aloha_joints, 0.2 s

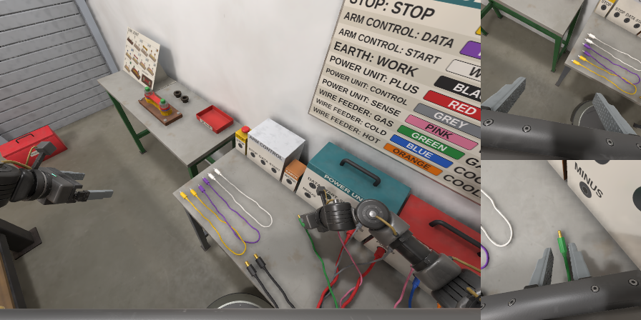R joints 12 36 -34 105 -55 -56 79, 445 -252 72, 37 12 -92, 31 -95 0, 26. L joints 3 76 -4 127 -62 -16 92, 440 416 315, 51 -27 -82, -48 -88 0, 110. Torso joints 930. Base. Head 0 51. Camera 126 0 820, 62 0 -78, 0 -100 0
[0.048, 1.324, -0.069, 2.221, -1.080, -0.274, 1.598, 1.00, 0.210, 0.629, -0.598, 1.826, -0.959, -0.972, 1.381, 0.24, 0.930, 0.000, 0.000, 0.000, -0.001, 0.897]

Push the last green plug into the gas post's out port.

[0.047, 1.324, -0.068, 2.222, -1.079, -0.274, 1.598, 1.00, 0.204, 0.624, -0.609, 1.800, -0.907, -0.964, 1.333, 0.24, 0.930, 0.000, 0.000, 0.000, -0.001, 0.896]
